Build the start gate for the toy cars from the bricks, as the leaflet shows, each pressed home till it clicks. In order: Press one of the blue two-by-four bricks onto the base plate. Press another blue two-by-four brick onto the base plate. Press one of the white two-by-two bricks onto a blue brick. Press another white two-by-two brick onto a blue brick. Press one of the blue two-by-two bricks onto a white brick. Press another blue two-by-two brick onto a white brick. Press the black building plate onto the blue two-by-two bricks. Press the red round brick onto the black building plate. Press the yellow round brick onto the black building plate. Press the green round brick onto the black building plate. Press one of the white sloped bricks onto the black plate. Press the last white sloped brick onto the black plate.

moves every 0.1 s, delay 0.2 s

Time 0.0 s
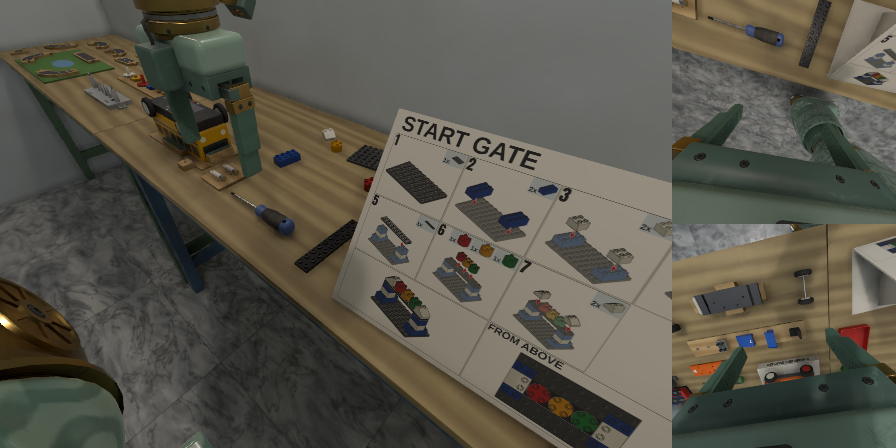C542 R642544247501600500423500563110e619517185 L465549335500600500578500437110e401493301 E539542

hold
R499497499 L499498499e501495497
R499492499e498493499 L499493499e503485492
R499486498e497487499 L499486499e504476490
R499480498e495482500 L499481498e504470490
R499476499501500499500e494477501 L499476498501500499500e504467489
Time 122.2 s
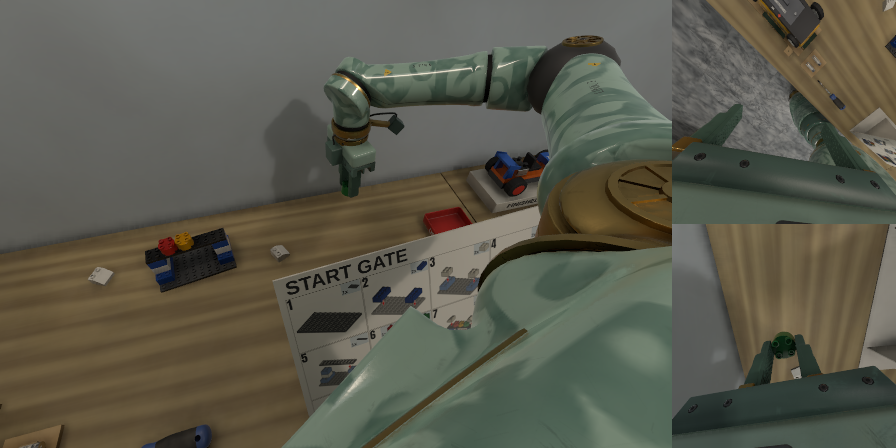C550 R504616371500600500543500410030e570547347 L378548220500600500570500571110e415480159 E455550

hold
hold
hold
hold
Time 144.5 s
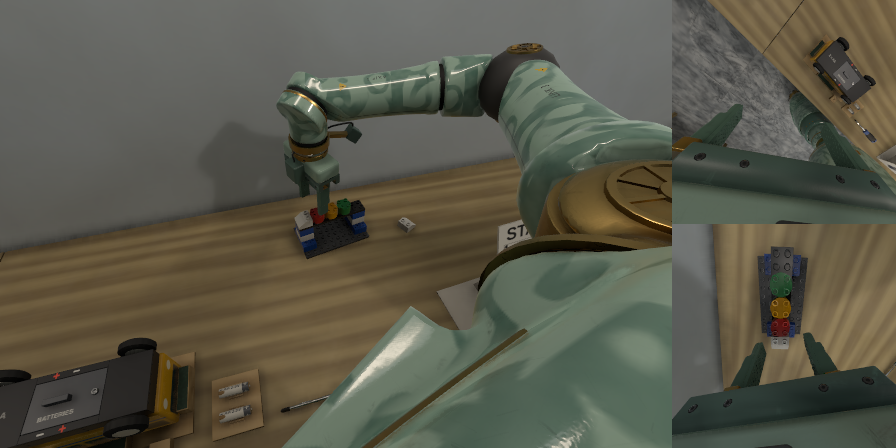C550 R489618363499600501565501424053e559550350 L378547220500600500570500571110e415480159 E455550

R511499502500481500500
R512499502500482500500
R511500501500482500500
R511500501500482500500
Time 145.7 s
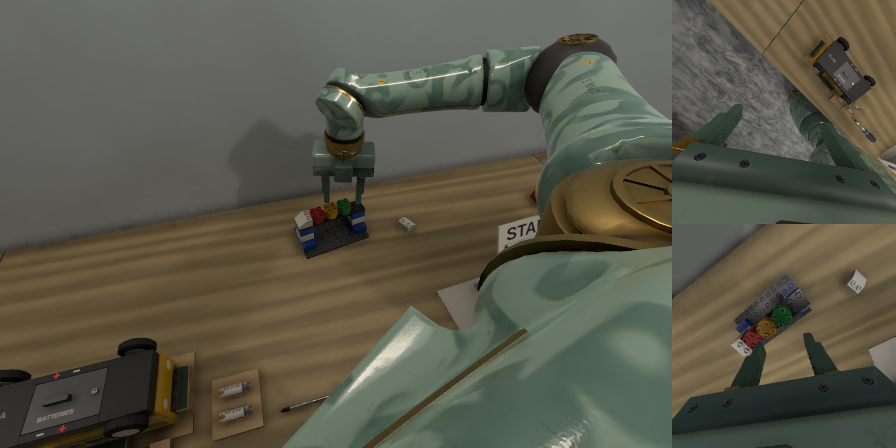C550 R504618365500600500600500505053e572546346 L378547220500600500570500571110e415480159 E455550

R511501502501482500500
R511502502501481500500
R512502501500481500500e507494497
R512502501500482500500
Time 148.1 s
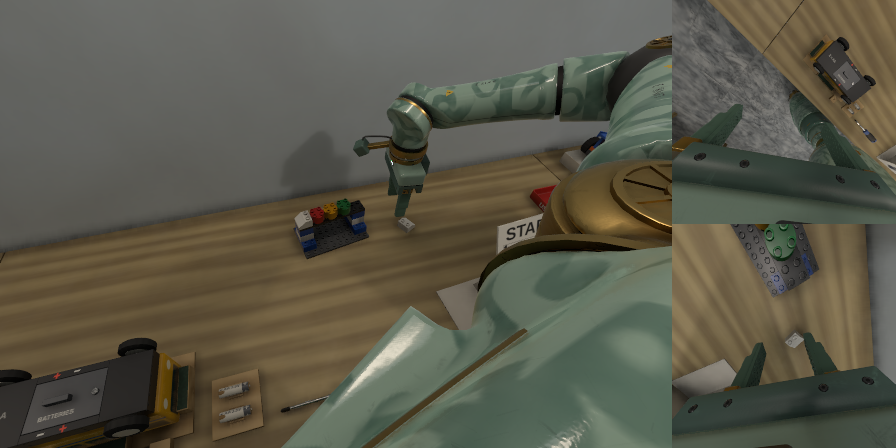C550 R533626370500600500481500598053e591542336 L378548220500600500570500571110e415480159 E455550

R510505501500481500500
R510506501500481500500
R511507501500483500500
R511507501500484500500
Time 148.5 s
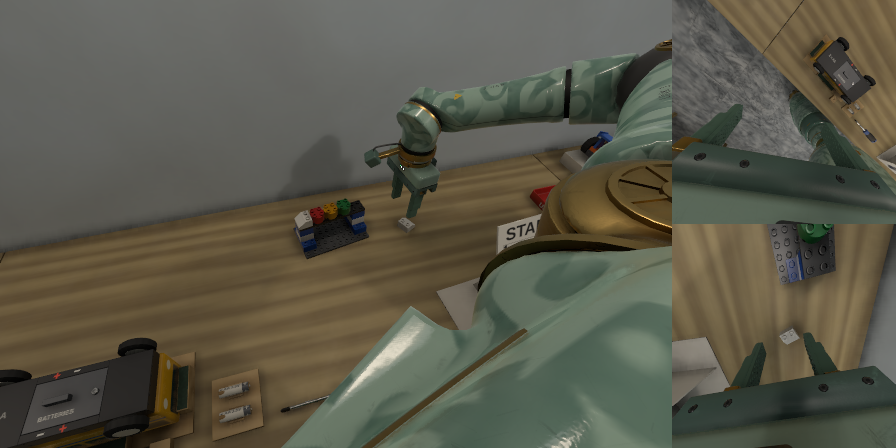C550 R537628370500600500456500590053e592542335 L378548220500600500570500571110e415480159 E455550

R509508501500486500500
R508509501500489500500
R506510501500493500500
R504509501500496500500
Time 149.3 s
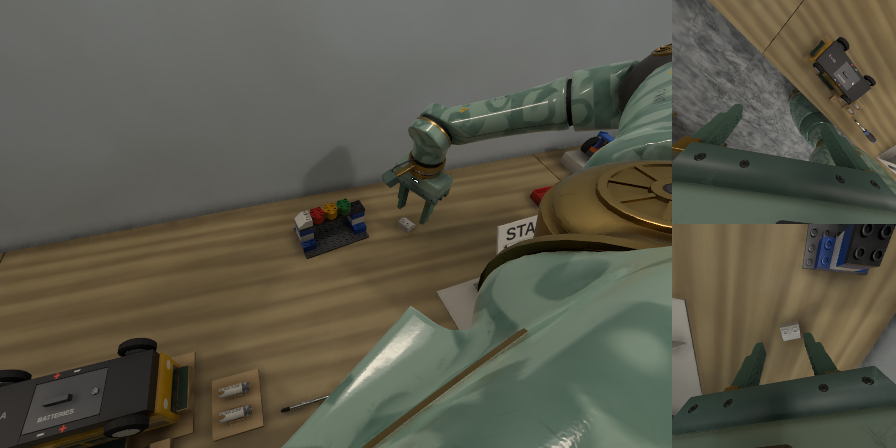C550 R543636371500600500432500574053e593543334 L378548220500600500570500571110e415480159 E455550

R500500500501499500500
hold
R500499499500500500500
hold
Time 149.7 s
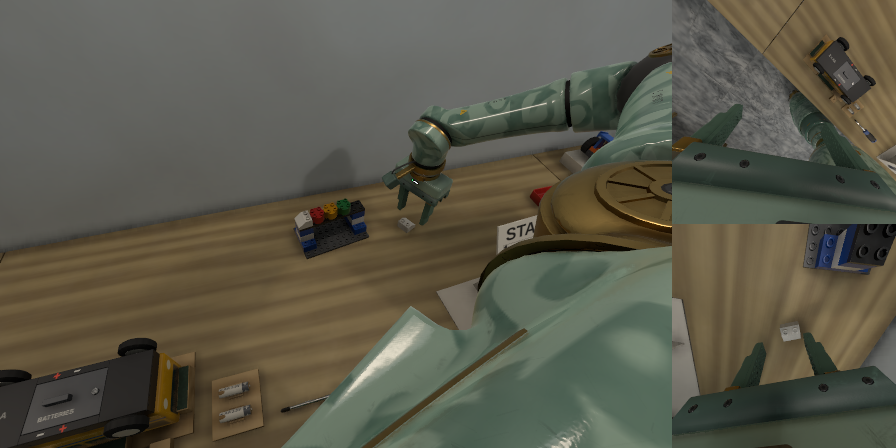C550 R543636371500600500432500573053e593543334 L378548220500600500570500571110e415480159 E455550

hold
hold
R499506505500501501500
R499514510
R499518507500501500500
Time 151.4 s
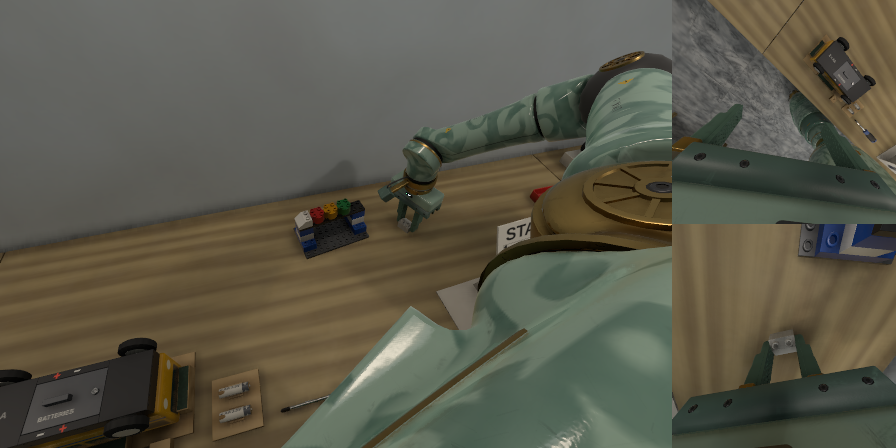C550 R543649374500600500434500575030e586548338 L378548220500600500570500571110e415480159 E455550

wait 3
R500489499
R499477499
R496468500500503500500
R493465501500505500500
R488465501500507500500
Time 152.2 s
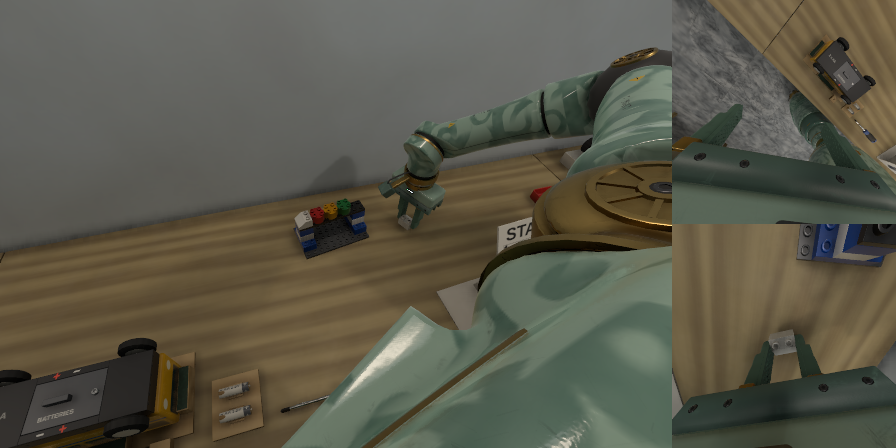C550 R543644374500600500434500575030e588546337 L378548220500600500570500571110e415480159 E455550

R482467501500508500500
R475467501500508499500
R470468501499508499500
R467472502499509500500e483497513
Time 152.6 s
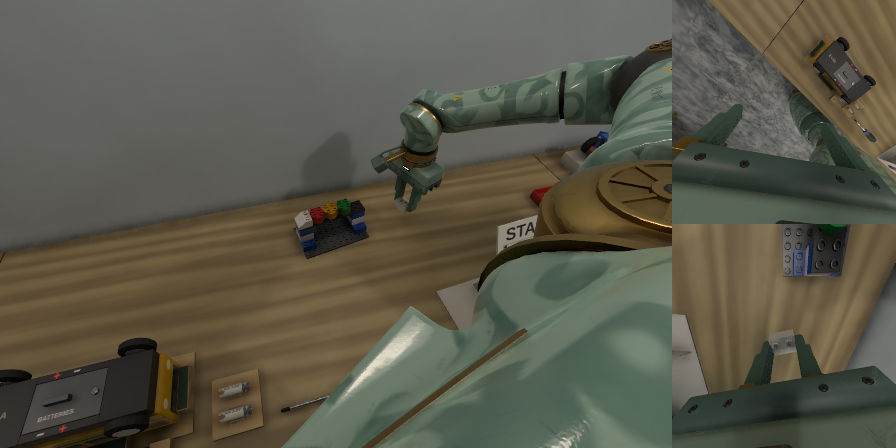C550 R536627375500600500443499582030e590543336 L378548220500600500570500571110e415480159 E455550

R465477502500509500500e479497514
R467482502500507500500e479498513
R471489501500506500500e479500512
R477498501500504501500e483501509
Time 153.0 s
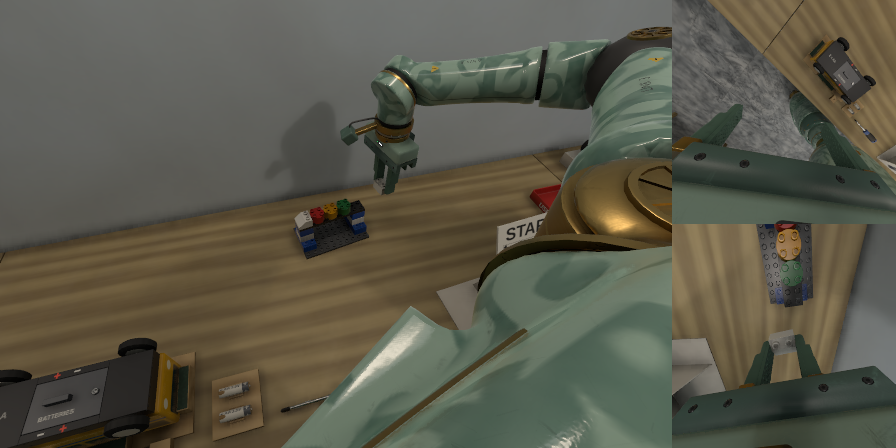C550 R522615375500600500454500589030e582542342 L378548220500600500570500571110e415480159 E455550

R483506501500503501500e486502507
R490514500
R495520500
R499519500
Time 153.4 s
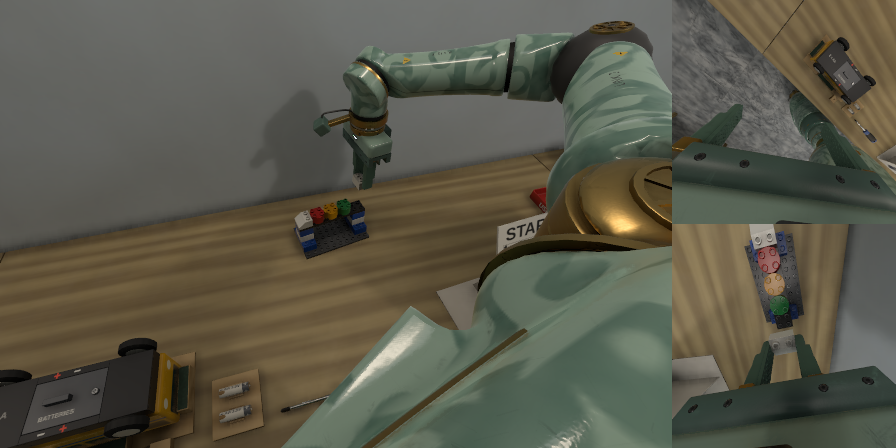C550 R512615376500600500459500591030e575543345 L378548220500600500570500571110e415480159 E455550

R500514500
R501509499
R501506499
hold
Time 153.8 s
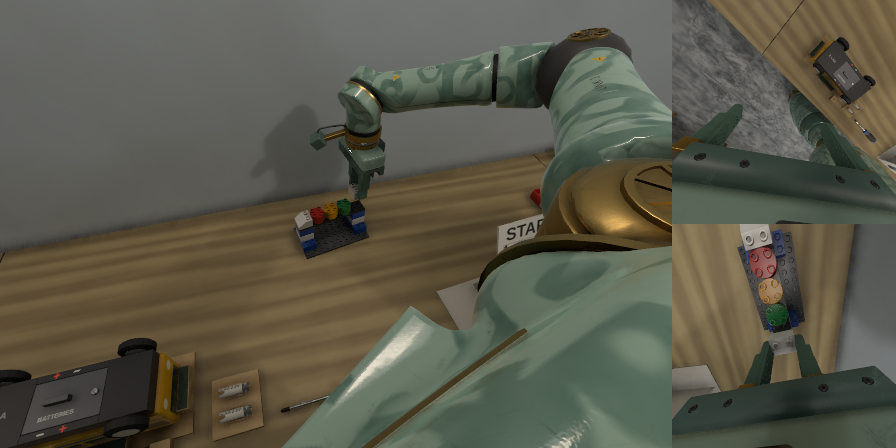C550 R512623376500600500459500591030e573545346 L378547220500600500570500571110e415480159 E455550

hold
hold
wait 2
R500501500500501500500
R501503499
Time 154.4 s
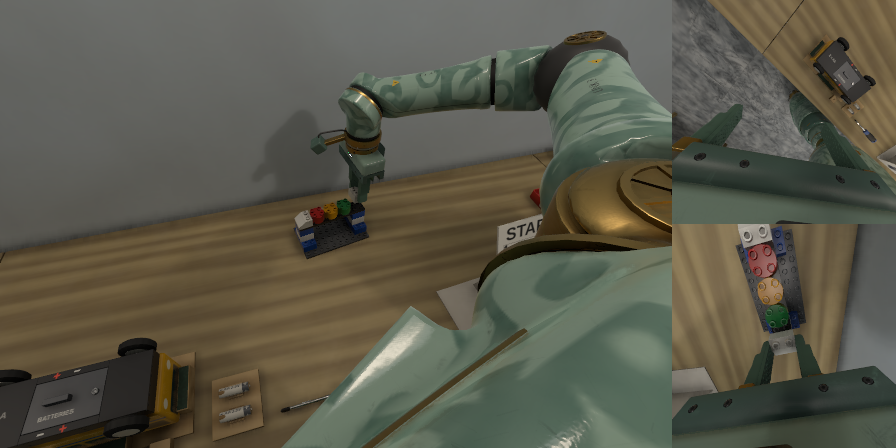C550 R512624376500600500459500591030e573545346 L378547220500600500570500571110e415480159 E455550

R501506499
R500507499
R499507499
R498507499
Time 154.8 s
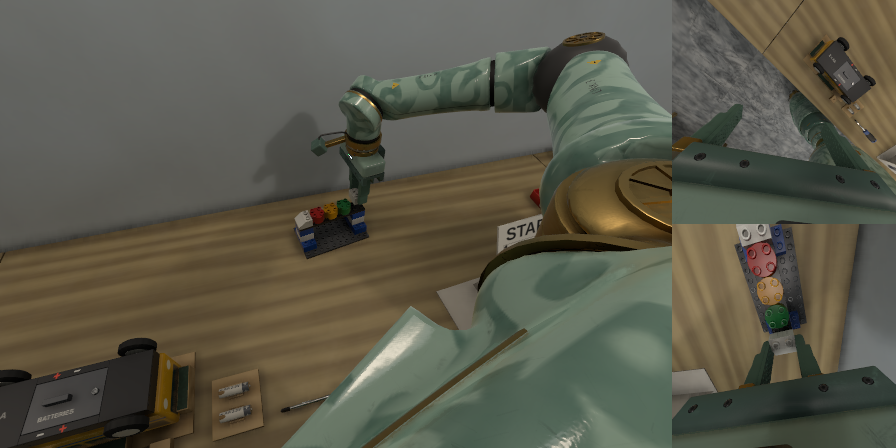C550 R512626376500600500460500592030e573546346 L378547220500600500570500571110e415480159 E455550

R498505499
R499503499
R500502499
R501502500
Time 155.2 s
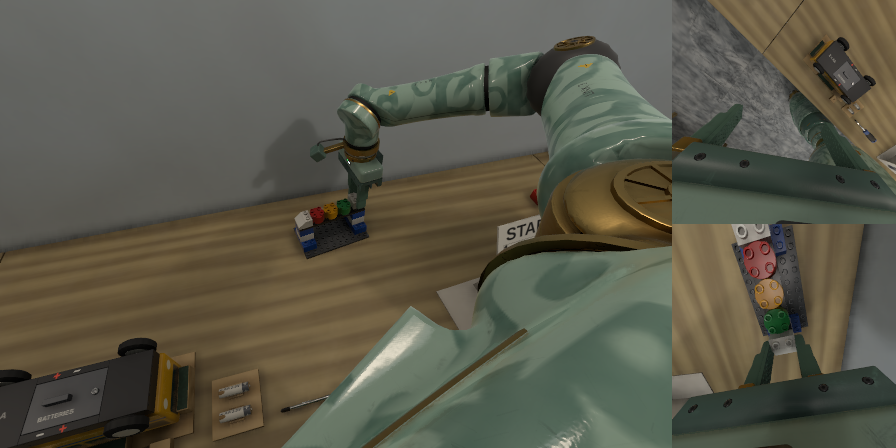C550 R511629375500600500460500592030e572547346 L378547220500600500570500571110e415480159 E455550

R501503500
R500503500
R500506499
R500510499
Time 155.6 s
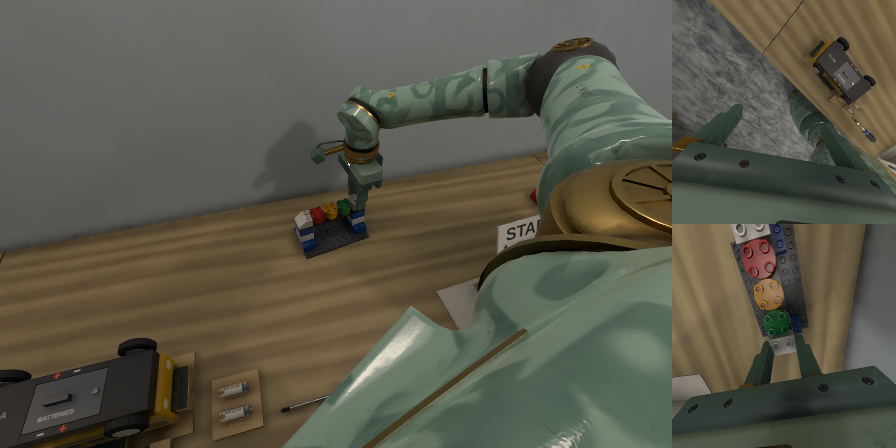C550 R511630375500600500460500592030e572547346 L378547220500600500570500571110e415480159 E455550

R500513499
R500515499
hold
hold
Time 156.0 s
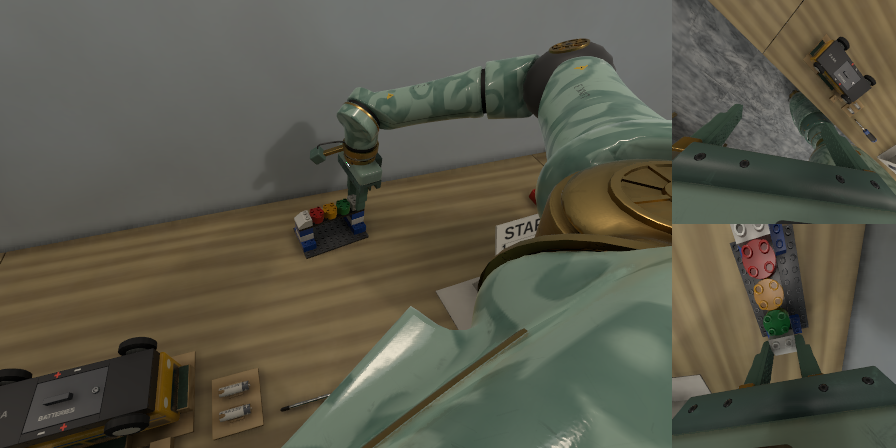C550 R511630376499600501460499592030e571547347 L378548220500600500570500571110e415480160 E455550

R501515499
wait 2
R500505499
R500498499
R500496499
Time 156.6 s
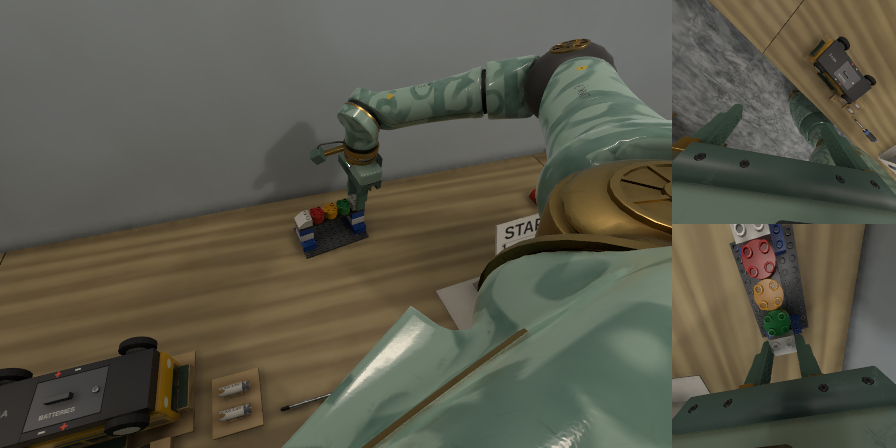C550 R511630376499600501460499592030e572547347 L378548220500600500570500571110e415480160 E455550

R500496498
R500499498
R500502500
R500503500
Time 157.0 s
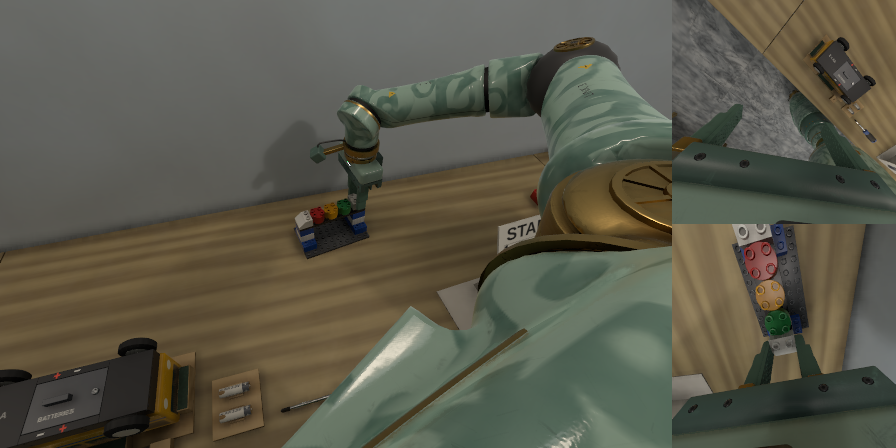C550 R511629375500600500460500592030e572547346 L378547220500600500570500571110e415480159 E455550

R500503500
R500506499
R500509500
R500510500
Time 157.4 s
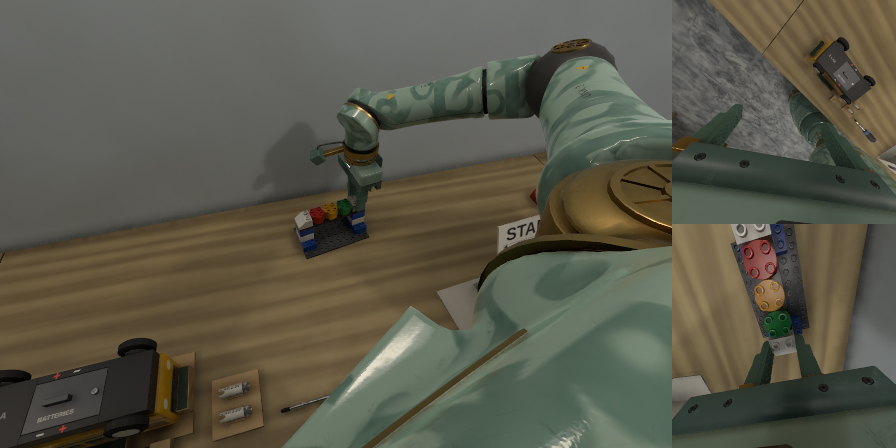C550 R511630375499600500460500592030e572547346 L378547220500600500570500571110e415480159 E455550

R501510500
hold
R501511500
hold
hold
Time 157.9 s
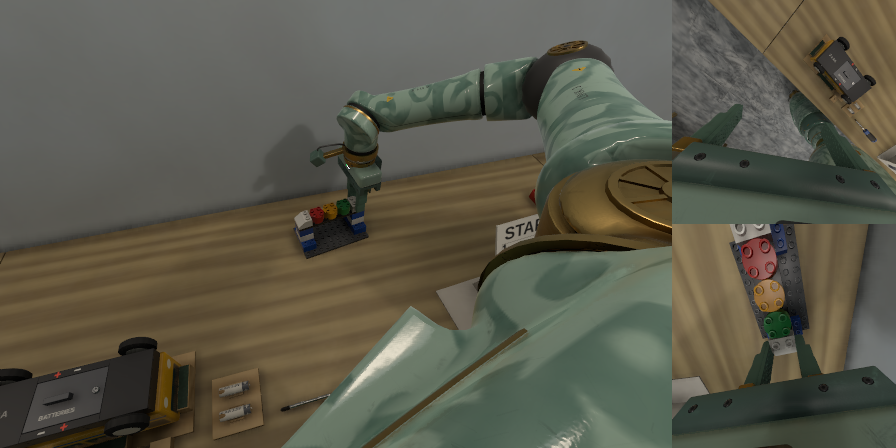C550 R511631376499600500460499592030e571548347 L378548220500600500570500571110e415480160 E455550

R501505500
R501501500500500499513
R500500500
R500498499
hold
R500497500
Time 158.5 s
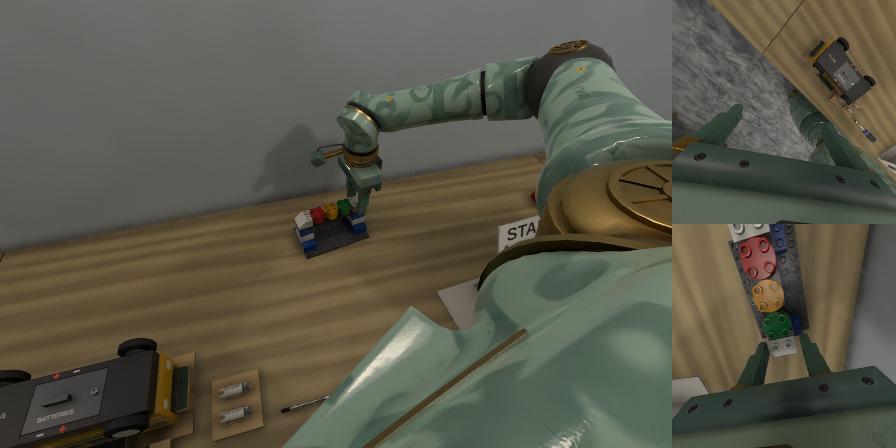C550 R511631375500600500460500592043e571548346 L378547220500600500570500571110e415480159 E455550

R500490501
R500482500
R500478498
R500478496500499500536
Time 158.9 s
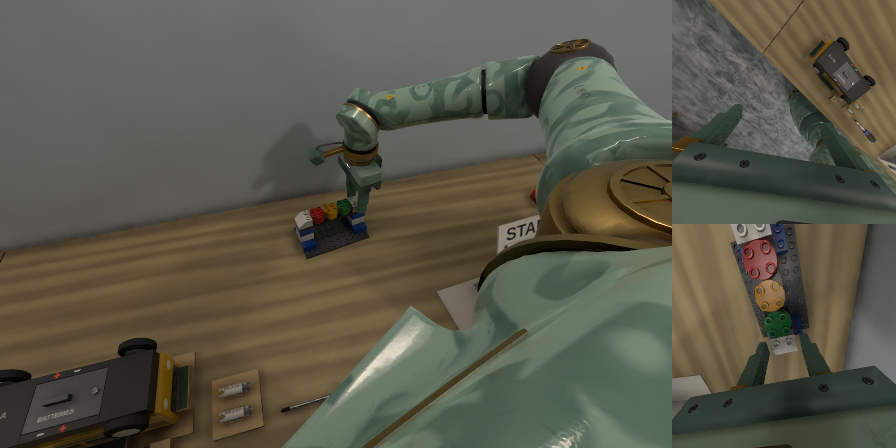C550 R511628375500600500460500592043e573546346 L378547220500600500570500571110e415480159 E455550

R500474491
R500470485
R500470482
R500473481
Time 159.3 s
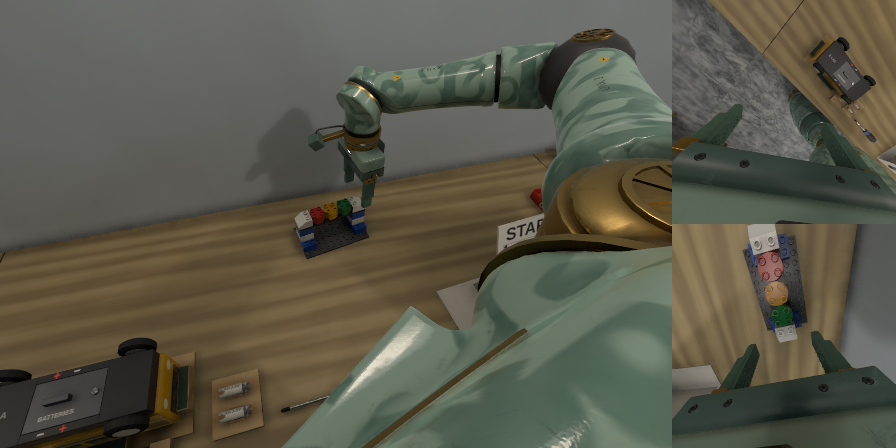C550 R511617372500600500459500591079e577543344 L378547220500600500570500571110e415480159 E455550

R500478484
R500484487
R500489491
R499492494
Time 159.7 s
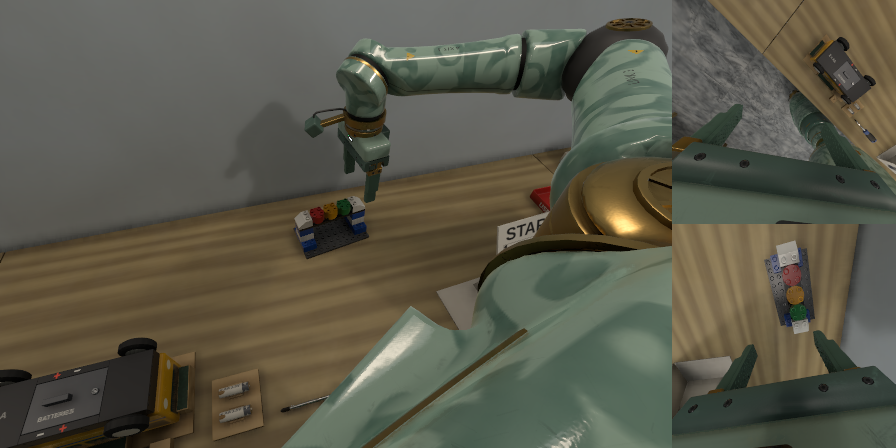C550 R511606365500600501459499591079e580541343 L378547220500600500570500571110e415480159 E455550

R500496496
hold
R500500500
hold
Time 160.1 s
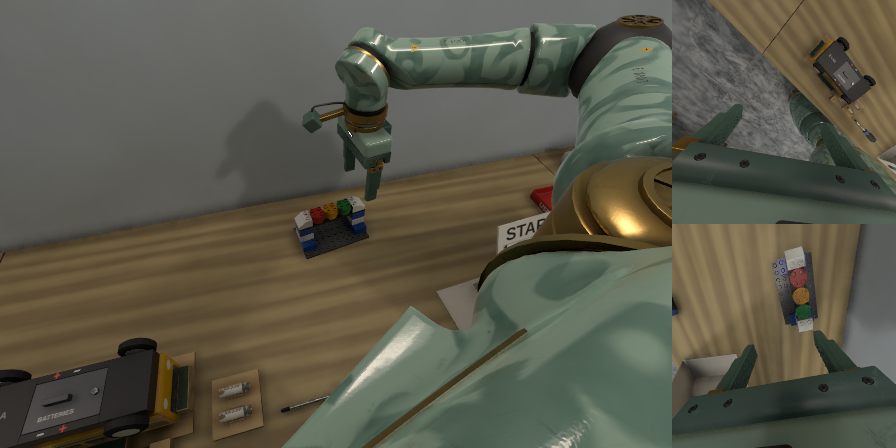C550 R511603362500600501460499591079e580540343 L378547220500600500570500571110e415480159 E455550

hold
hold
hold
hold
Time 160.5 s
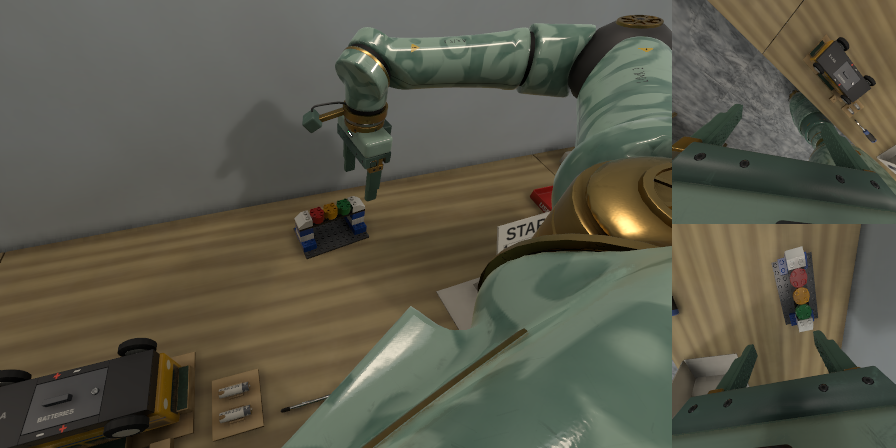C550 R511604363500600500460500591079e580540343 L378547220500600500570500571110e415480159 E455550

hold
hold
hold
hold
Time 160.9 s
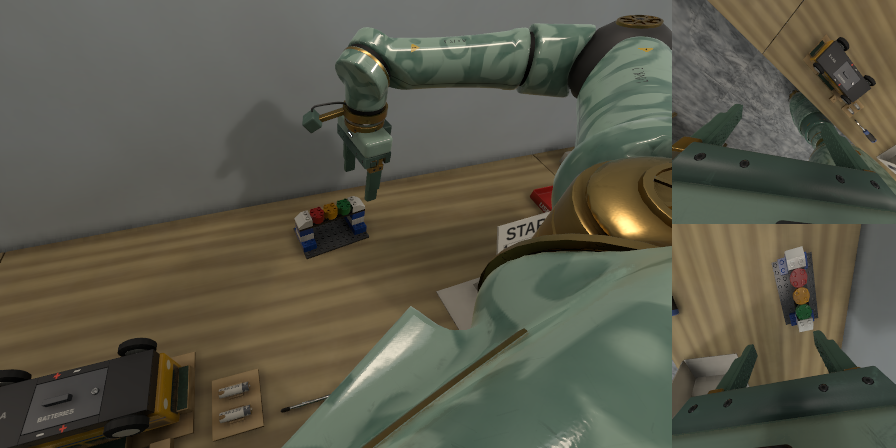C550 R511604363500600500460500591079e580540343 L378547220500600500570500571110e415480159 E455550

hold
hold
hold
hold
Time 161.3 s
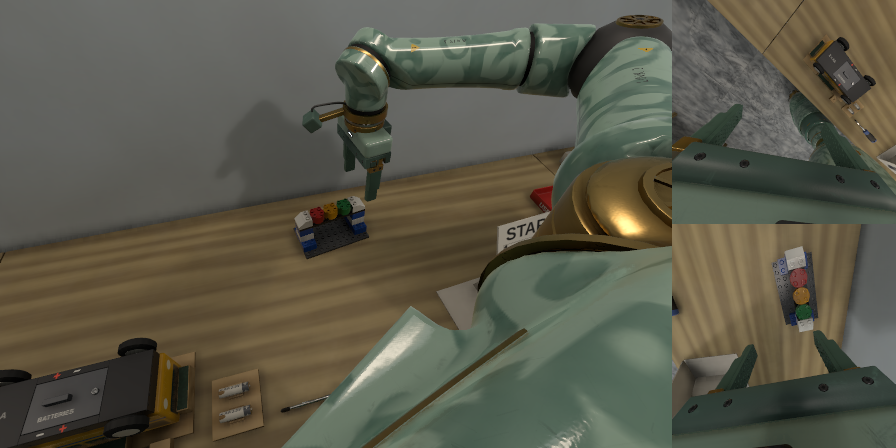C550 R511604363500600500460500591079e580540343 L378547220500600500570500571110e415480159 E455550

done
